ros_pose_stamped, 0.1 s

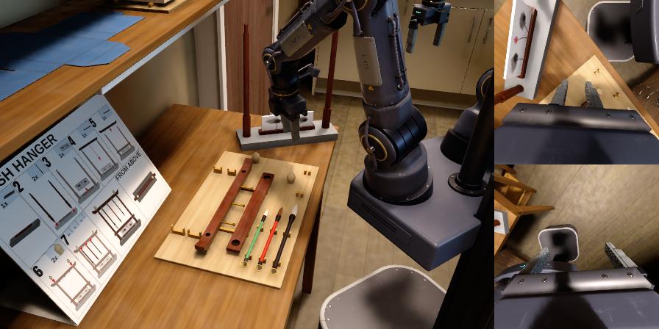R 369 -249 1039, 0 0 -100, 0 -100 0, 110. L 321 275 915, 1 -20 -98, -100 8 -3, 33. Base. Camera -481 884 1498, 71 -42 -57, -51 -86 -1
right_pose: {position: {x: 0.3691, y: -0.2487, z: 1.0392}, orientation: {x: -1.000, y: 0.000, z: 0.001, w: 0.001}}
right_gripper: {position: 0.1100}
left_pose: {position: {x: 0.3210, y: 0.2750, z: 0.9147}, orientation: {x: 0.674, y: -0.732, z: 0.077, w: 0.062}}
left_gripper: {position: 0.0334}
base: {forward: 0.0000, left: 0.0000, turn_left: 0.000}

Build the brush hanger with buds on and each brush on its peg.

right_pose: {position: {x: 0.3690, y: -0.2488, z: 1.0391}, orientation: {x: -1.000, y: 0.000, z: 0.001, w: 0.000}}
left_pose: {position: {x: 0.3038, y: 0.3045, z: 0.9071}, orientation: {x: 0.726, y: -0.678, z: 0.093, w: 0.067}}
